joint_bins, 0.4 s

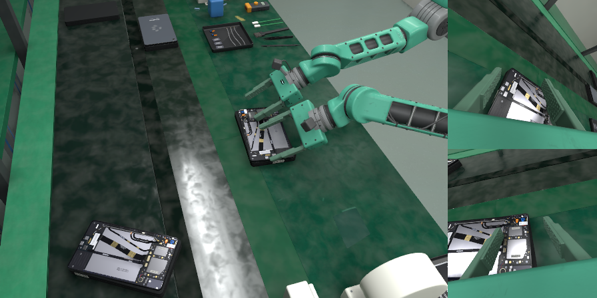R joints -17 -19 23 85 150 40 7, 553 -115 40, 83 5 -56, 13 -99 9, 80. L joints -23 -14 14 94 146 47 43, 549 67 74, 83 -9 -55, 17 -89 42, 80. Torso joints 315. Base. Camera 759 720 781, -10 -67 -74, -99 13 1

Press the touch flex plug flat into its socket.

128 126 128 130 127 128 129 196 128 128 128 128 128 128 128 196 128 128 128 128
